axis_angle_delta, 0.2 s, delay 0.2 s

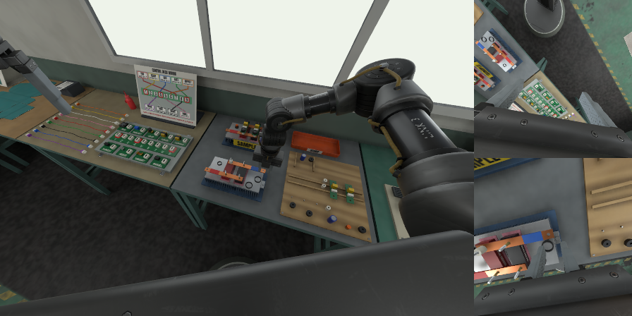R 495 -183 945, 0 1 -100, -44 -90 -1, 30. L 400 321 1362, 0 0 -100, -22 98 0, 110. Base. Camera 125 -10 1533, 61 -8 -79, -14 -99 0

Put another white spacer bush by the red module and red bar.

right position: -5.7 -9.0 -2.5; rotation: -0.39 0.92 -0.06 0.3
left position: 0.0 0.0 0.0
base: 0.0 0.0 0.0
